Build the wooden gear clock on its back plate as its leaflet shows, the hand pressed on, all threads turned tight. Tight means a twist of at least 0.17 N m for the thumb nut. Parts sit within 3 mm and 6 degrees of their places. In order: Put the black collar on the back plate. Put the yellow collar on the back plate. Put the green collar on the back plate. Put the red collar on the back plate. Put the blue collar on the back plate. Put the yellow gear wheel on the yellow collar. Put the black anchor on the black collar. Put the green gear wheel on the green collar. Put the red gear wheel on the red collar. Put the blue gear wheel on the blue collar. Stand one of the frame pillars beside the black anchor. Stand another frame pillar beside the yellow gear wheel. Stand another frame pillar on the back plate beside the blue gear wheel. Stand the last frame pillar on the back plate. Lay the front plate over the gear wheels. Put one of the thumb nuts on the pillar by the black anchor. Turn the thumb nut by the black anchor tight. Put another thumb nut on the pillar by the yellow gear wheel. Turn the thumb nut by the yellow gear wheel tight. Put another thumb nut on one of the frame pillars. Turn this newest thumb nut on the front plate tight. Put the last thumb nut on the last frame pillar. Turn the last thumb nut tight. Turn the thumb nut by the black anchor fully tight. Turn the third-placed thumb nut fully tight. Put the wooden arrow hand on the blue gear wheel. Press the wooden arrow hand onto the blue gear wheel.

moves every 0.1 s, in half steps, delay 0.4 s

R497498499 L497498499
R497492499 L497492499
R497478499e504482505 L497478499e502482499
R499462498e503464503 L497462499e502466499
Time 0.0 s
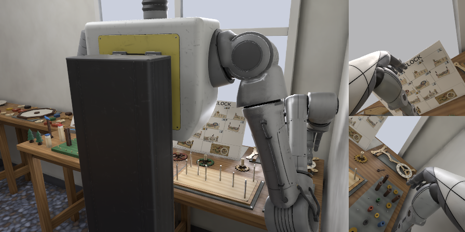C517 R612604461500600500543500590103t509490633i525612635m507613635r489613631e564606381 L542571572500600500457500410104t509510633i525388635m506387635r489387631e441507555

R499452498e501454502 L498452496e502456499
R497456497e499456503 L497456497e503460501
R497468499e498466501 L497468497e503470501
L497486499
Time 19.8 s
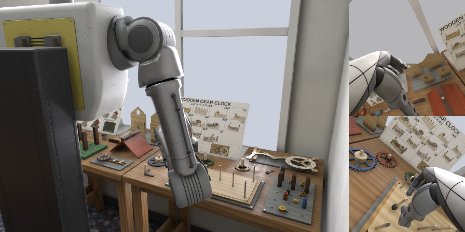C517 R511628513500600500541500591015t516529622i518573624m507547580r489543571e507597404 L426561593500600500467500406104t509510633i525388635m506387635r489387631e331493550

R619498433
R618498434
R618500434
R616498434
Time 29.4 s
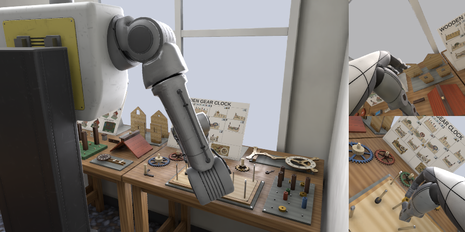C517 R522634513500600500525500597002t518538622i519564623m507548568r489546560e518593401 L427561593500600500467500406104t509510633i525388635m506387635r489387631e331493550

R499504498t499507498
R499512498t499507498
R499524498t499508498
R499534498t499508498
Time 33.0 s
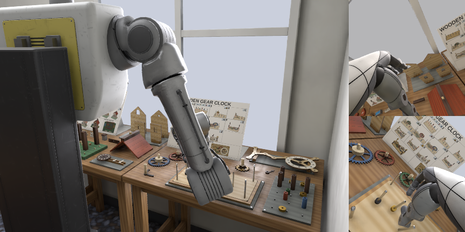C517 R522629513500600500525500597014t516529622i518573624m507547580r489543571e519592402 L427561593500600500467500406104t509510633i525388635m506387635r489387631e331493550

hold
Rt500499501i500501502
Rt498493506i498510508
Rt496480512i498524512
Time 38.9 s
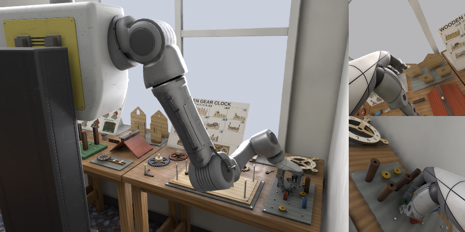C517 R606648477500600500600500493004t516535635i517564636m507547580r489544572e521593413 L427561593500600500467500406104t509510633i525388635m506387635r489387631e331493550

R499468498t501511497m500500497r500500497
R499460498t501510497i501489496m500500497r500500497
R499444498t501510497m500500497r500500497
R499428498
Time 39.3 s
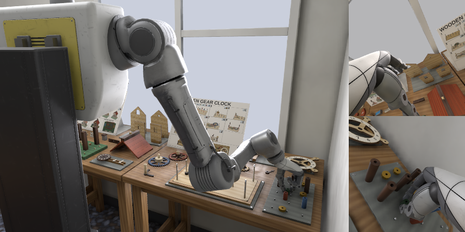C517 R606647477500600500600500493002t516536634i518563635m507547577r489544568e522593412 L427561593500600500467500406104t509510633i525388635m506387635r489387631e331493550

R486416504t501511497i502490497m500500497r500501497
R463416511500498500500
R432436520498496501500t501511497m500500497r500501497e487506501
R405468527498494501500
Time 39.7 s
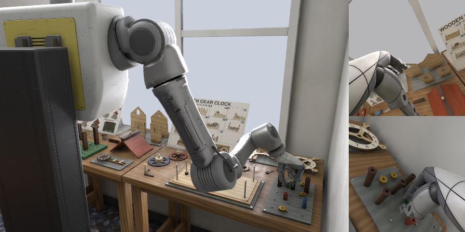C517 R606638477500600500600500493002t516536634i517563635m507547573r489544565e523592411 L427561593500600500467500406104t509510633i525388635m506387635r489387631e331493550

R386492534499492503500t501510497m500501497r500501498
R379500537501492502500
R377500538501492502500e442520511
R379502537500492500500e444518512
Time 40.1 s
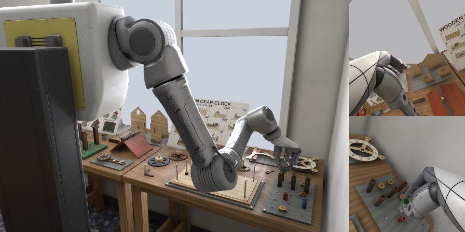C517 R597624480501600500600499494002t516537634i518563636m507548570r489545562e520593410 L427561593500600500467500406104t509510633i525388635m506387635r489387631e331493550

R379502537498492501500e443516515
R379500537499492503500e445514519
R379500537501492502500e470506510
R381500537501492502500e474506511
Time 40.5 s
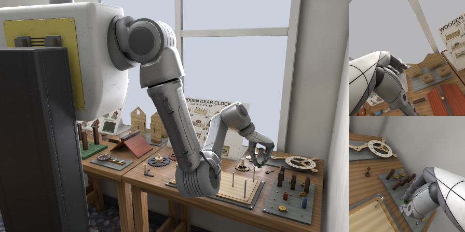C517 R573623487500600500600500500003t516537634i518563636m507549568r489546560e507598411 L427561593500600500467500406104t509510633i525388635m506387635r489387631e331493550

R390502533501492502500e466506518
R400500531501494502500e456508525
R419508525499496503500e463506520
R448520515499496503500
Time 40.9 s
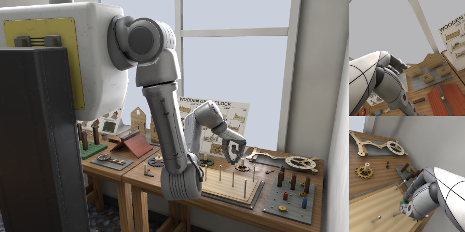C517 R548623495501600500600499505003t516537634i518563636m507549568r489546560e499600412 L426561593500600500467500406104t509510633i525388635m506387635r489387631e331493550

R474522506
hold
R499502498
hold
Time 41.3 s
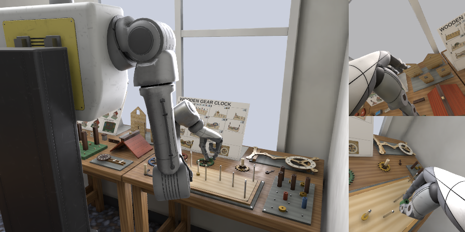C517 R529625501500600500600500509003t516537634i518563636m507549568r489546560e492601415 L426561593500600500467500406104t509510633i525388635m506387635r489387631e331493550

hold
hold
hold
R501500497
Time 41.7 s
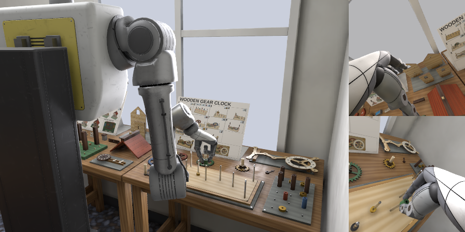C517 R528627501500600500600500510003t516537634i518563636m507549568r489546560e491601415 L426561593500600500467500406104t509510633i525388635m506387635r489387631e331493550

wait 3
R501502497
R502504499
hold
R502502499
R501504497
R501506497
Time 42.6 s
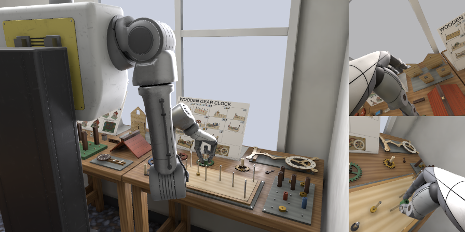C517 R528627501500600500600500510003t516537634i518563636m507549568r489546560e491601415 L426561593500600500467500406104t509510633i525388635m506387635r489387631e331493550

R501508497
R501510497
hold
hold
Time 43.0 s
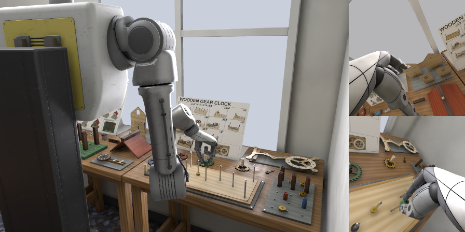C517 R528628501500600500600500510003t516537634i518563636m507549568r489546560e491601415 L426561593500600500467500406104t509510633i525388635m506387635r489387631e331493550

hold
R501506497
R501514497
R501524497
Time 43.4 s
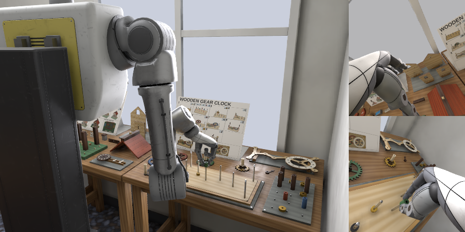C517 R528630501500600500600500510003t516537634i518563636m507549568r489546560e490601414 L426561593500600500467500406104t509510633i525388635m506387635r489387631e331493550

R501534497e520498492
R501550497t503511497r500501500e545494488
R501558497e557492487
R501554497e538494493
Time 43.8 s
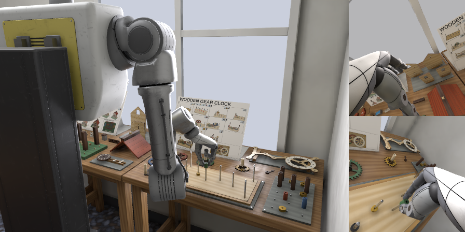C517 R528632501500600500599500510003t516537634i518563636m507549568r489546560e490601414 L426561593500600500467500406104t509510633i525388635m506387635r489387631e331493550

R501540497e516496498
R499526498t504511497i501491497
Rt503509497i500492497
Rt503508498i500494498
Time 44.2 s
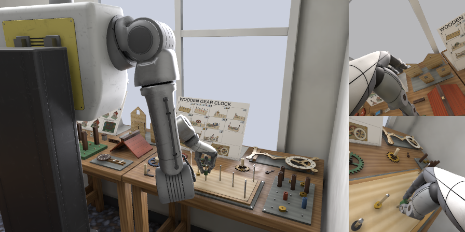C517 R528642501500600499600500510003t516536634i518563636m507549567r489547560e499600411 L426561593500600500467500406104t509510633i525388635m507387635r489387631e331493550

Rt504509498i501493498
Rt503510497i501491497
Rt503511497i501490497
Rt503508498i501492498
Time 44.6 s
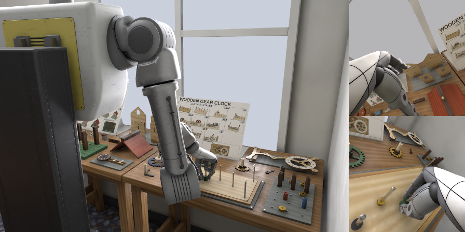C517 R528646501500600500600500510003t516536634i517563635m507549567r489547560e499600410 L426561593500600500467500406104t509510633i525388635m507387635r489387631e331493550

Rt501503499i501498499
Rt500499500i500501500
hold
Rt500499500i500501500
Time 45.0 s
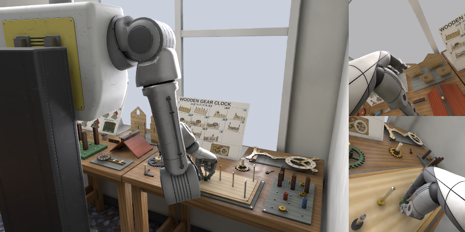C517 R528646501500600500600500510003t516537634i517563636m507549567r489547560e499600410 L426561593500600500467500406104t509510633i525388635m506387635r489387631e331493550

Rt500499500i500501500
Rt499497500i499503500
Rt499493500i499507500m500499503r500499503
Ri499507500m500499506r500499505
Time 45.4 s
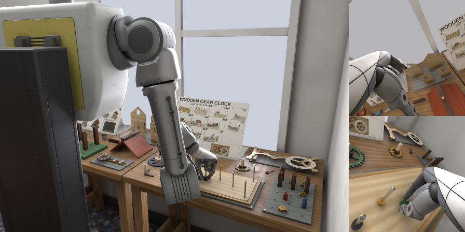C517 R528646501500600500600500510005t516535634i517565636m507549567r489547560e499600410 L426561593500600500467500406104t509510633i525388635m506387635r489387631e331493550

Rm500499511r500499506
Rt500499500m500500511r500499506
Rr500499505
R500494500m499501508r500498504
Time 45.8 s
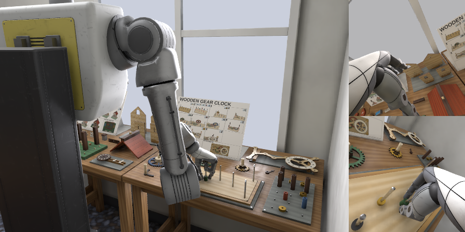C517 R528646501500600500600500510011t515531634i516569636m507548569r489546562e499600410 L426561593500600500467500406104t509510633i525388635m506387635r489387631e331493550

R499476498m499501506r500499503
R499450498r500499502
R499424498m500500503
R505410496m500500502e514500518
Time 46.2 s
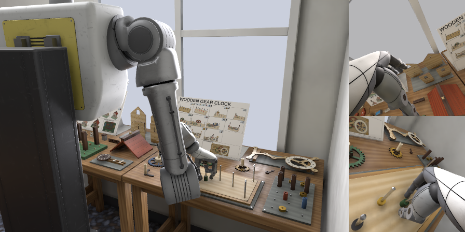C517 R528646501500600500600500510015t515528634i516573636m507547581r489544569e499600410 L426561593500600500467500406104t509510633i525388635m506387635r489387631e331493550

R526414485500494500500m500498497
R554432473500486500500
R584460456500480500500m500499497
R603484446500474500500m500500498e576466427
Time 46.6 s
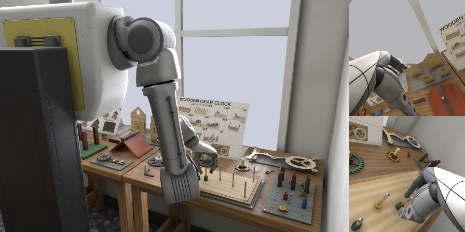C517 R528635501500600500599500510015t515528634i516573636m506548586r489543571e500600412 L426561593500600500467500406104t509510633i525388635m506387635r489387631e331493550

R612498442500472500500m500500498e582456416
R612500442500472500500e579448415
R612498442502472499500m500500498e571442416
R611498443502472499500e568434420
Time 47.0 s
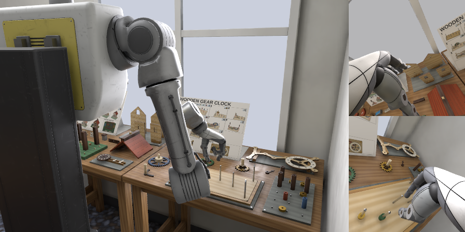C517 R544623494500600500597500523015t515528634i516572636m506546583r489543571e511595403 L426561593500600500467500406104t509510633i525388635m507387635r489387631e331493550

R611498443501472497500e564430426
R612498442501472497500
R612500442502472499500
R607502445502472499500
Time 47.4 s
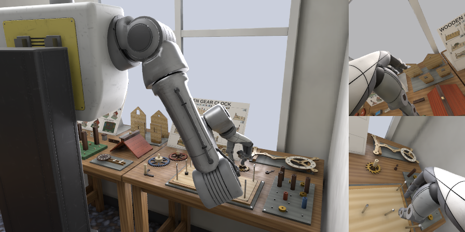C517 R564623484499600500592501540015t515528634i516572636m506547581r489543571e527584386 L427561593500600500467500406104t509510633i525388635m506387635r489387631e331493550

R592512451502470499500
R574526460502468499500
R544536475502470499500
R519540488500474500500
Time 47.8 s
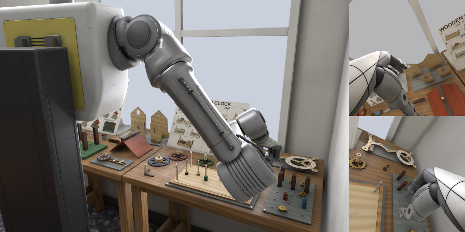C517 R589623472500600500580500560015t515528634i516572636m506547581r489543571e539569374 L427561593500600500467500406104t509510633i525388635m506387635r489387631e331493550

R502528495500484500500
hold
hold
hold
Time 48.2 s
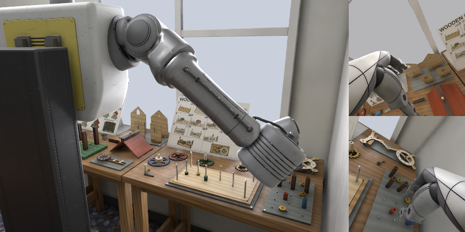C517 R600629467499600500567500574015t515528634i516572636m506547581r489543571e546559371 L427561593500600500467500406104t509510633i525388635m506387635r489387631e331493550

hold
hold
R496498500
hold
